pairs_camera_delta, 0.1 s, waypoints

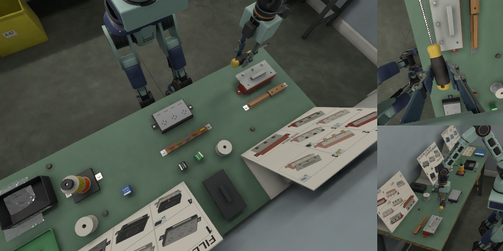R 201 -253 666, -5 34 94, 60 76 -24, 32. Base. Camera 701, 5 -33 -94

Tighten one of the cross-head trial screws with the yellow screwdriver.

position x=+40 y=-56 z=+22 rotation rx=+2.7 ry=-14.8 rz=-42.9 grip=-7 | base forward=+0 left=+0 turn_left=+0.0
